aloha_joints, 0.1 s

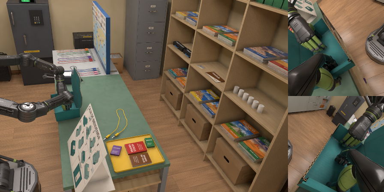R joints 74 24 -87 67 110 -58 -60, 533 -39 867, 1 1 -100, -3 100 1, 66, tips 18 5 124, 21 87 125, 4 85 125, -12 87 121, -27 90 109. L joints 74 34 -83 79 -86 70 135, 512 138 876, -3 25 -97, -7 96 25, 34, tips 16 -32 123, 21 -81 125, 4 -82 125, -12 -80 122, -28 -83 109. Torso joints 430. Base. Camera 480 -1515 1899, 35 78 -52, 93 -36 7
[1.292, 0.599, -1.443, 1.375, -1.508, 1.218, 2.363, 0.35, 0.016, -0.032, 0.123, 0.021, -0.081, 0.125, 0.004, -0.082, 0.125, -0.012, -0.080, 0.122, -0.028, -0.083, 0.109, 1.296, 0.413, -1.518, 1.162, 1.922, -1.019, -1.050, 0.69, 0.018, 0.005, 0.124, 0.021, 0.087, 0.125, 0.004, 0.085, 0.125, -0.012, 0.087, 0.121, -0.027, 0.090, 0.109, 0.430, 0.000, 0.000, 0.000]

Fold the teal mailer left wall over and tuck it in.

[1.290, 0.595, -1.458, 1.363, -1.525, 1.226, 2.362, 0.20, 0.016, -0.032, 0.123, 0.020, -0.075, 0.125, 0.005, -0.080, 0.125, -0.012, -0.080, 0.122, -0.028, -0.083, 0.109, 1.270, 0.410, -1.515, 1.140, 1.928, -1.014, -1.084, 0.67, 0.015, 0.007, 0.124, 0.021, 0.086, 0.125, 0.004, 0.087, 0.126, -0.013, 0.088, 0.121, -0.027, 0.090, 0.109, 0.430, 0.000, 0.000, 0.000]
